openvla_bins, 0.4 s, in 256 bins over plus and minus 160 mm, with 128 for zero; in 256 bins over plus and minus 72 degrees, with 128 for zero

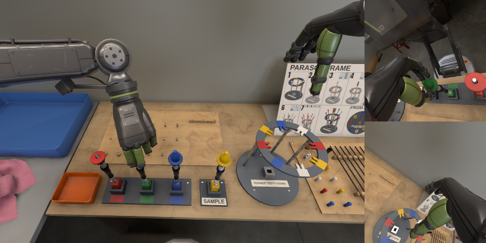R 251 -106 368, 0 66 75, 0 -75 66, 96, tips 15 -12 123, 21 106 124, 4 106 125, -13 107 122, -28 104 102. L -116 80 435, -1 66 75, -37 -70 61, 30, tips 15 -24 124, 24 -69 125, 6 -69 125, -10 -40 65, -21 -40 60. Base. Head 0 49. Camera 619, 0 -66 -75

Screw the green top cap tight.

128 128 128 128 128 128 255 128 128 128 128 128 128 128 128 128 128 128 128 128 128 128 127 128 128 128 70 63 80 128 128 128 128 128 128 128 128 128 128 128 128 128 128 128 128 128 128 128 128
